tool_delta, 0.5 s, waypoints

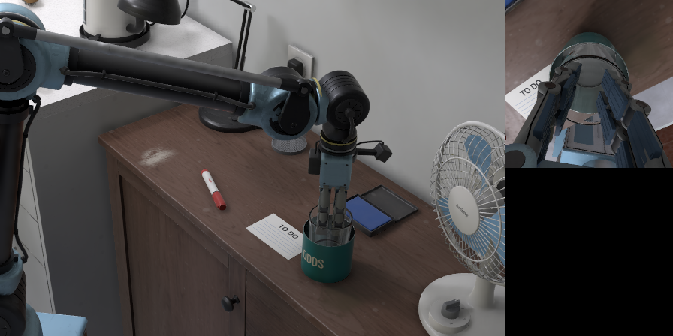R 160 950 1218, -1 100 0, -11 0 -99, 35. Camera 1866, 1 57 82, 100 -2 0

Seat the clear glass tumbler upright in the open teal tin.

R500499526500500500501
